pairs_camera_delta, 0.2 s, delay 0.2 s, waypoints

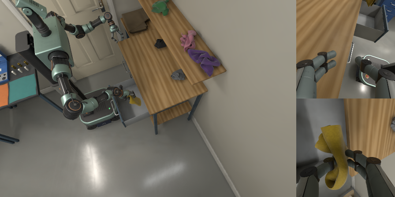R -129 -16 1413, 53 15 84, 76 -52 -38, 12, tips 0 -22 146, 12 7 147, -12 8 146. L -286 -577 1684, 39 87 31, -82 48 -31, 40, tips 0 29 145, 12 -28 146, -12 -28 146. Base. Camera 2148, -6 -44 -90

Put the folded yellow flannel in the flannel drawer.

R: position x=+2 y=+11 z=+22 rotation rx=+0.3 ry=+0.8 rz=-0.1 grip=-12 thumb thumb_x=+0 thumb_y=+11 thumb_z=-4 index index_x=+0 index_y=-8 index_z=-3 middle middle_x=+0 middle_y=-7 middle_z=-3 | L: position x=+0 y=+0 z=+0 grip=+1 thumb thumb_x=+0 thumb_y=+0 thumb_z=+0 index index_x=+0 index_y=+0 index_z=+0 middle middle_x=+0 middle_y=+0 middle_z=+0 | base forward=+1 left=+0 turn_left=+0.0
